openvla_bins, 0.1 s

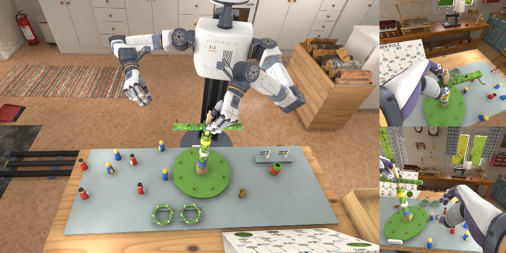R -174 -107 890, 51 81 28, -18 42 -89, 36, tips 15 21 125, 23 72 126, 6 73 126, -10 40 66, -21 39 60. L 71 -7 779, -60 57 56, -7 -73 68, 23, tips 15 -27 125, 24 -65 126, 6 -65 125, -10 -43 56, -22 -42 51. Base. Camera 891, 4 -69 -72

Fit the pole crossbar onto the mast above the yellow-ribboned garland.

128 128 128 128 128 128 96 128 128 128 128 128 128 128 128 128 128 128 128 128 128 128 128 132 132 128 128 128 23 128 128 128 128 128 128 128 128 128 128 128 128 128 128 128 128 128 128
